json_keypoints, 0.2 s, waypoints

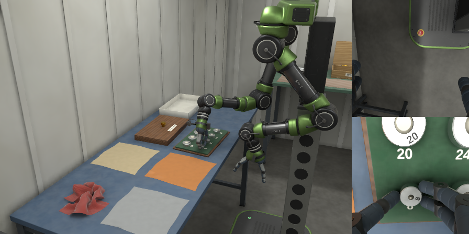R 390 169 893, 0 -3 -100, 1 -100 3, 25, tips 0 -22 145, 12 20 147, -12 20 146. L 117 213 803, 19 -6 -98, -98 7 -20, 126, tips 0 75 145, 12 -74 147, -12 -74 147. Base. Camera -122 1648 1690, 38 -85 -38, -91 -40 -1
{"right": {"points": [390.1, 172.8, 1013.4, 390.1, 191.5, 892.7, 390.7, 146.4, 894.2], "thumb": [0.0, -22.4, 145.1], "index": [11.5, 19.7, 146.6], "middle": [-11.5, 20.0, 146.5]}, "left": {"points": [93.5, 220.3, 921.0, 45.1, 218.0, 789.2, 187.9, 207.2, 817.8], "thumb": [0.0, 75.2, 145.4], "index": [11.5, -74.1, 146.5], "middle": [-11.5, -74.1, 146.5]}, "base": [0.0, 0.0, 0.000]}

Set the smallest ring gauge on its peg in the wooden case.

{"right": {"points": [390.1, 172.8, 1013.5, 390.0, 197.0, 892.7, 390.7, 140.8, 894.5], "thumb": [0.0, -29.4, 145.2], "index": [11.5, 27.7, 146.6], "middle": [-11.5, 27.0, 146.4]}, "left": {"points": [93.0, 219.5, 921.3, 44.5, 217.3, 789.5, 187.4, 206.4, 818.0]}, "base": [-0.2, -0.5, 0.000]}
